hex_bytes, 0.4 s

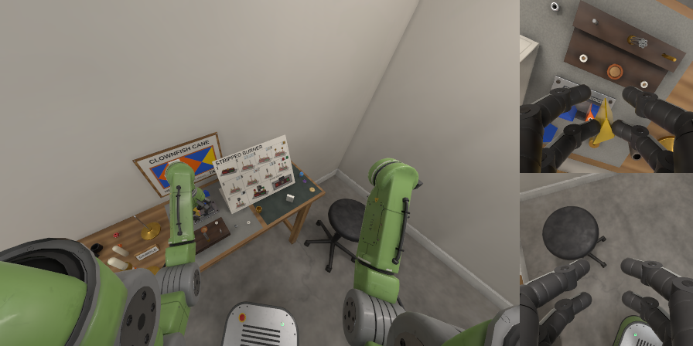R 435 531 301, 49 86 14, 28 -1 -96, 28, tips 18 -23 147, 18 22 146, -18 23 146, -18 -23 146. L -261 669 369, -2 100 2, -58 0 -82, 29, tips 18 22 147, 18 -22 147, -18 -13 144, -18 13 144. Base. Camera 832, 0 75 67, 100 0 0

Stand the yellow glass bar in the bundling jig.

80780C805800800800C5980080080080080080080080080080080080080B8007F7800800800C5F800800800800800800800800800800800800800800800
